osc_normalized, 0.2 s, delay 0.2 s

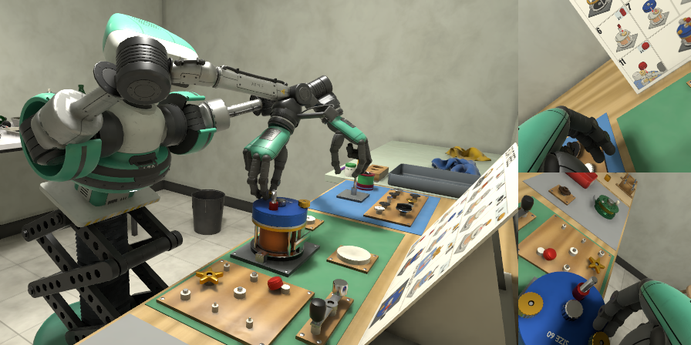R 547 -11 117, -1 0 -100, -8 -100 0, 24, tips 14 27 124, 24 65 125, 6 67 125, -10 43 56, -22 41 51. L 637 235 132, 0 0 -100, -100 -9 0, 29, tips 15 -24 124, 24 -69 125, 6 -69 125, -10 -40 66, -22 -40 59. Base. Camera 923 -683 356, -49 83 -25, 85 52 5

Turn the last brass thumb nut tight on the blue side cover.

[0.001, 0.002, -0.001, -0.003, 0.003, 0.653, 0.47, 0.000, 0.000, 0.000, 0.000, 0.000, 0.000, 0.000, 0.000, 0.000, 0.000, 0.000, 0.000, -0.001, 0.008, 0.014, 0.000, 0.000, 0.000, 0.000, 0.000, 0.000, 0.39, 0.000, 0.000, 0.000, 0.000, 0.000, 0.000, 0.000, 0.000, 0.000, 0.000, 0.000, 0.000, 0.000, 0.000, 0.000, 0.000, 0.000, 0.000]
